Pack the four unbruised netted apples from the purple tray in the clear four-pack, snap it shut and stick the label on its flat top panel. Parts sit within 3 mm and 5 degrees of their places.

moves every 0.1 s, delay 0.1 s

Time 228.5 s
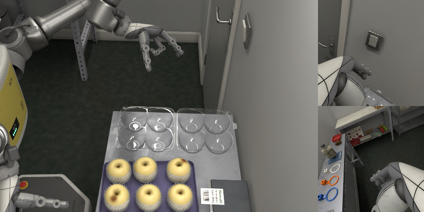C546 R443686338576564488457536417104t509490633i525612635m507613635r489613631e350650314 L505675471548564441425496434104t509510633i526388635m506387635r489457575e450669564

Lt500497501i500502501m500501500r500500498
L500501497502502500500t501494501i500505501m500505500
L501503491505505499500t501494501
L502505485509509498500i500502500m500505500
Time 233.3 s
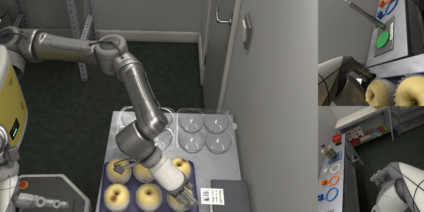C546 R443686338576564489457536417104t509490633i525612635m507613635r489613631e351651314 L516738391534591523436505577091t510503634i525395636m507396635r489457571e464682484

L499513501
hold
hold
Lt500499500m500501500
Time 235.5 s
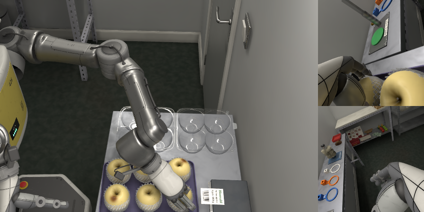C546 R443686338576564489457536417104t509490633i525612635m507613635r489613631e351651314 L516742392534591522436505577072t511493634i526406636m507405635r489455561e464684485

Lt501479499r500498499
Lt501479499
L499497501t501479499
L498491501t501479499
L498482501t501479499
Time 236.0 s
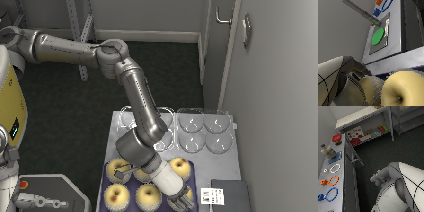C546 R443686338576564488457536417104t509490633i525612635m507613635r489613631e351651314 L516741392534591522436505577072t511493634i526406636m507405635r489453560e464684485

L498469501t501479499
L498458504t501479499
L497452513t501479499
L495454524t501479499
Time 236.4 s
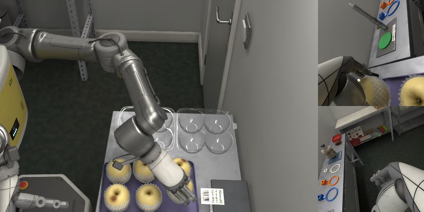C546 R443686338576564489457536417104t509490633i525612635m507613635r489613631e351651314 L515729392534591522436505577071t511493634i526406636m507405636r489453560e463678485

L492469540500499501500t501479499e505485538
L489484551t501479499e507494550
L488495558499498501500t501479499e506497555
L488498559t501479499
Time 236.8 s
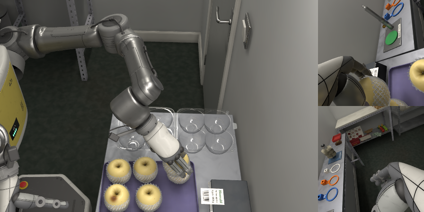C546 R443686338576564489457536417104t509490633i525612635m507613635r489613631e351650314 L512718412534591522435506576071t511493634i526406636m507405636r489453560e466670507

L488499558t501479499
L488499558501499501500t501479499
L488499558501498502500t501479499
L488499558500498502500t501479499
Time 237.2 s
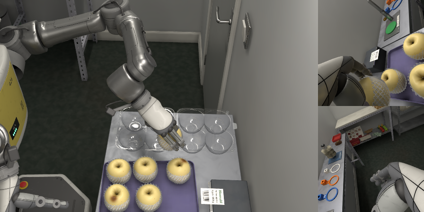C546 R443686338576564489457536417104t509490633i525612635m507613635r489613631e350650314 L507718435534592522434506575071t511493634i526406636m507405636r489453560e464669530

L488499559500498501500t501479499
L487500559t501479499
L487503557t501479499
L489506553500499502500t501479499
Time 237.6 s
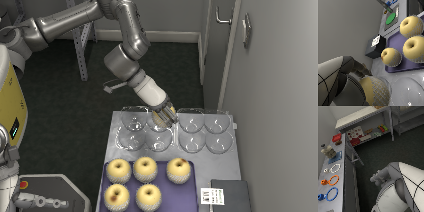C546 R443686338576564489457536417104t509490633i525612635m507613635r489613631e350650314 L503718458533592522433506574071t511493634i526406636m507405636r489453560e457669552

L491509543t501479499
L493509530t501479499
L496505515501499500500t501479499
L498501505t501479499
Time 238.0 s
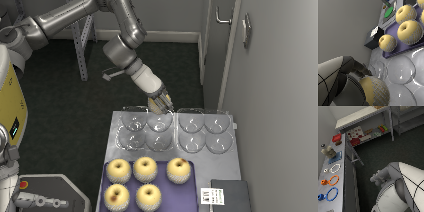C546 R443686338576564488457536417104t509490633i525612635m507613635r489613631e350650314 L500722471532592522432506574071t511493634i526406636m507405636r489453560e451671564

L499499501t501479499
Lt501479499
Lt501479499
Lt501479499
L499499501t501479499
Lt501479499
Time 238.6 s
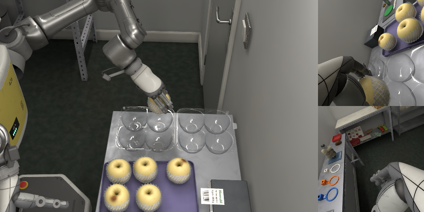C546 R443686338576564489457536417104t509490633i525612635m507613635r489613631e350650314 L500722471532592523432505573071t511493634i526406636m507405636r489453560e451671564

Lt501479499
L499499501t501479499
Lt501479499
Lt501479499
L499506501t501479499
L499518501t501479499
L498526501t501479499
L498525501t501479499
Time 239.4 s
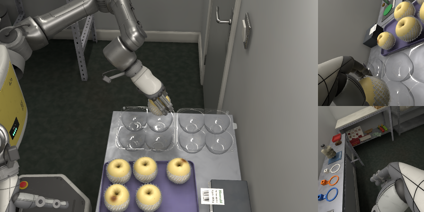C546 R443686338576564488457536417104t509490633i525612635m507613635r489613631e350650314 L500725471532592523432505573071t511493634i526406636m507405636r489453560e451672564

L498523501t501479499
L499521501t501479499
L499515501t501482499i499508500m500509499r500501501
L499507501t500493500i499501500m500502499r500502505
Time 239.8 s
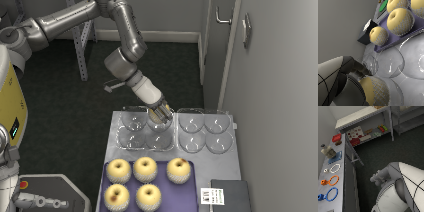C546 R443686338576564488457536417104t509490633i525612635m507613635r489613631e350650314 L500737472531592523432505573071t511493634i526406636m507405636r489453560e453679564

Lt499504500i499494500m500495500r500500507
Lt499507500i499492500m500493500r500502509
Lt499508500i500492500m500494500
Lt499505500i500496500m500497500r500502504
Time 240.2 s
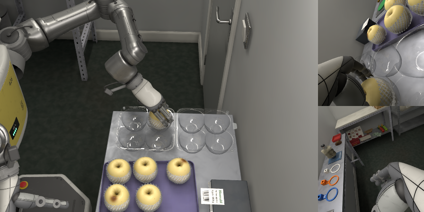C546 R443686338576564488457536417104t509490633i525612635m507613635r489613631e350650314 L500738471532592523432505573083t511498634i525399636m507399635r489456569e453679564

L499499501t500501500i500499500
Li500501500
hold
hold
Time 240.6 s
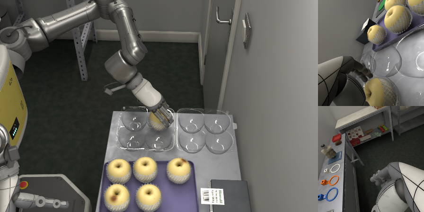C546 R443686338576564488457536417104t509490633i525612635m507613635r489613631e350650314 L500738472532592523432505573087t510500634i526397636m507397635r489457571e453679564

L499487501t500502500i500498500m500498500
L499474499
L498465488
L496466475
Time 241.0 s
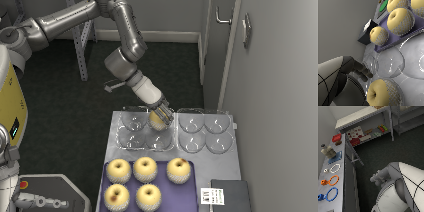C546 R443686338576564488457536417104t509490633i525612635m507613635r489613631e350650314 L500731471532592523432505573090t510502634i526396636m507396635r489457571e453675562

L495477460
L495490450
L494498444
L493499444500500499500
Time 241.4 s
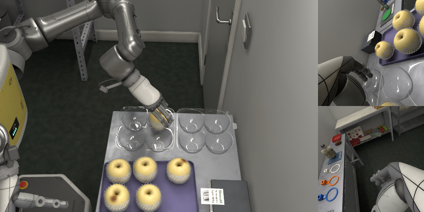C546 R443686338576564488457536417104t509490633i525612635m507613635r489613631e351650314 L499723454531592523432505573091t510502634i526396636m507395635r489457571e460670544

L493498444
L494498445
L493498445500500499500e509503443
L493498444
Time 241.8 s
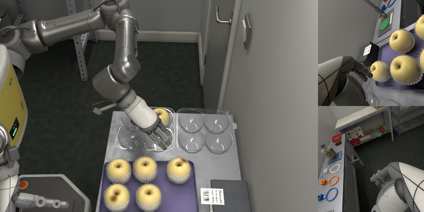C546 R443686338576564488457536417104t509490633i525612635m507613635r489613631e351650314 L497723433532592524432505573091t510502634i526396636m507395635r489457571e465669527

L494498444500501499500
L494499445
L494503447
L494508450
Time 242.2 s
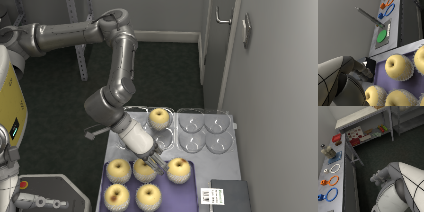C546 R443686338576564488457536417104t509490633i525612635m507613635r489613631e351650314 L494723407532592524432504573091t510502634i526396636m507395635r489457571e465670498

L495510460
L496510471499500499500
L498506486
hold
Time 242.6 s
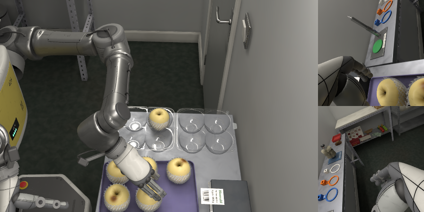C546 R443686338576564488457536417104t509490633i525612635m507613635r489613631e351650314 L492727392532591525432504573091t510502634i526396636m507395635r489457571e462672486

hold
hold
L499509501
L499520501e502515497
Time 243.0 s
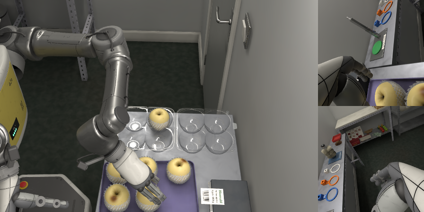C546 R443686338576564488457536417104t509490633i525612635m507613635r489613631e351650314 L492728391533591524432505573091t510502634i526396636m507395635r489457571e462673485

L499526501e503520497
L500524501
L499522501
L498519501
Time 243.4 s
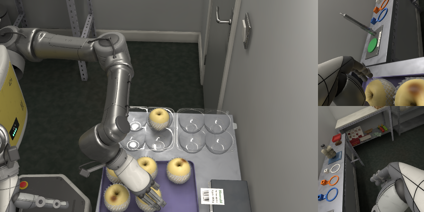C546 R443686338576564488457536417104t509490633i525612635m507613635r489613631e351650314 L493738391533591524432505573091t510502634i526396636m507395635r489457571e463679484

L498511501
L499503501
hold
Li500501500m500502500
